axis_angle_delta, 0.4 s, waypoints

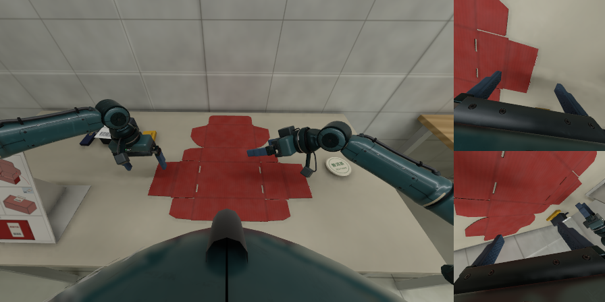R 503 -114 148, 41 67 -62, -67 68 30, 110. L 472 269 91, -1 -7 -100, 1 100 -7, 110. Base. Head 0 48. Camera 108 0 569, 67 0 -74, 0 -100 0

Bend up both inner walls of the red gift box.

right position: -1.7 -4.9 -4.2; rotation: -0.50 0.81 -0.32 27.4
left position: 0.0 0.0 0.0
base: 0.0 0.0 0.0
